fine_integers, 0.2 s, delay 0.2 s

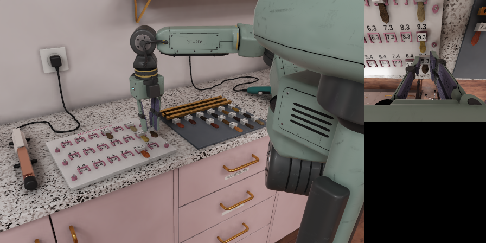R 692 42 73, -1 -1 -100, -3 -100 1, 21. Base. Camera 0 416 476, 73 -52 -45, -58 -82 1
69158,4193,7312,31344,-501,-197,2108,0,0,0

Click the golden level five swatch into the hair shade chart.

71849,13872,7306,31427,-364,-146,1175,-14,-8,1
